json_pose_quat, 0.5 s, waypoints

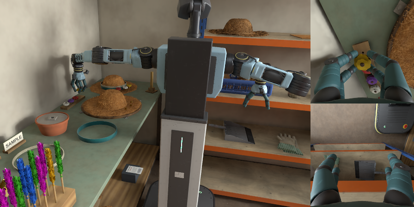R 271 -387 846, 0 0 -100, 0 100 0, 112, tips 19 -66 131, 19 66 131, -19 66 131, -19 -66 131. L 270 767 826, 2 7 -100, -32 -94 -7, 19, tips 19 17 130, 19 -17 130, -19 -17 131, -19 19 130. Base. Camera -1184 -82 1386, 91 19 -37, 22 -98 3
{"right": {"position": [0.271, -0.387, 0.846], "rotation": [0.001, 0.000, -1.000, 0.001], "gripper": 0.112, "thumb": [0.019, -0.066, 0.131], "index": [0.019, 0.066, 0.131], "middle": [-0.019, 0.066, 0.131], "ring": [-0.019, -0.066, 0.131]}, "left": {"position": [0.270, 0.767, 0.826], "rotation": [0.035, -0.986, 0.164, -0.005], "gripper": 0.019, "thumb": [0.019, 0.017, 0.130], "index": [0.019, -0.017, 0.130], "middle": [-0.019, -0.017, 0.131], "ring": [-0.019, 0.019, 0.130]}, "base": [0.000, 0.000, 0.000]}

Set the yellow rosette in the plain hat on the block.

{"left": {"position": [0.271, 0.743, 0.882], "rotation": [0.034, -0.973, 0.229, -0.016], "gripper": 0.015, "thumb": [0.019, 0.016, 0.130], "index": [0.019, -0.015, 0.129], "middle": [-0.019, -0.015, 0.129], "ring": [-0.019, 0.017, 0.130]}}
